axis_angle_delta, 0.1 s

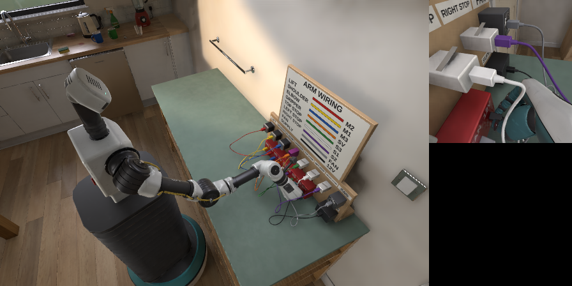R 634 -495 47, 61 -8 -79, -26 -96 -11, 0, tips 13 35 125, 16 56 126, 6 44 70, -10 40 62, -21 40 56. Base. Camera -15 -741 1039, 40 57 -72, 78 -62 -6

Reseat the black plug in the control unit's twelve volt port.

position: -0.1 0.1 -0.1; rotation: 0.62 0.54 0.57 0.1; gripper: 0.0; thumb: 0.6 3.3 -1.5; index: 0.6 -3.1 -1.6; middle: 0.0 0.0 -0.3; ring: 0.0 0.0 -0.2; little: 0.0 0.0 -0.2
base: 0.0 0.0 0.0
